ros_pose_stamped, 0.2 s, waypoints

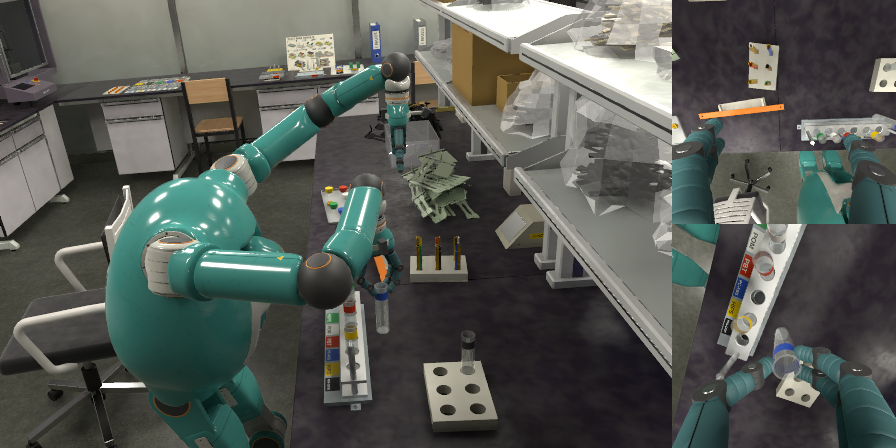R 421 -66 1020, 6 0 -100, 85 53 5, 19, tips 0 -18 143, 12 18 146, -12 18 146. L 478 289 1202, 0 -1 -100, 0 -100 1, 126, tips 0 75 145, 12 -74 147, -12 -74 147. Base. Camera 465 -1198 1702, -10 90 -42, 99 8 -8
right_pose: {position: {x: 0.4207, y: -0.0658, z: 1.0201}, orientation: {x: 0.485, y: 0.874, z: 0.016, w: 0.026}}
right_gripper: {position: 0.0188}
right_thumb: {thumb_x: 0.0000, thumb_y: -0.0177, thumb_z: 0.1435}
right_index: {index_x: 0.0115, index_y: 0.0182, index_z: 0.1455}
right_middle: {middle_x: -0.0115, middle_y: 0.0183, middle_z: 0.1457}
left_pose: {position: {x: 0.4785, y: 0.2885, z: 1.2018}, orientation: {x: 1.000, y: 0.000, z: -0.001, w: 0.003}}
left_gripper: {position: 0.1261}
left_thumb: {thumb_x: 0.0000, thumb_y: 0.0751, thumb_z: 0.1454}
left_index: {index_x: 0.0115, index_y: -0.0741, index_z: 0.1465}
left_middle: {middle_x: -0.0115, middle_y: -0.0741, middle_z: 0.1465}
base: {forward: 0.0000, left: 0.0000, turn_left: 0.000}

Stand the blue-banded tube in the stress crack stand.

right_pose: {position: {x: 0.3733, y: -0.0437, z: 1.0131}, orientation: {x: 0.485, y: 0.874, z: 0.019, w: 0.023}}
right_gripper: {position: 0.0043}
right_thumb: {thumb_x: 0.0000, thumb_y: 0.0116, thumb_z: 0.1273}
right_index: {index_x: 0.0115, index_y: -0.0067, index_z: 0.1343}
right_middle: {middle_x: -0.0115, middle_y: -0.0065, middle_z: 0.1353}
left_pose: {position: {x: 0.4787, y: 0.2886, z: 1.2017}, orientation: {x: 1.000, y: 0.000, z: 0.000, w: 0.003}}
base: {forward: -0.0002, left: 0.0002, turn_left: 0.000}
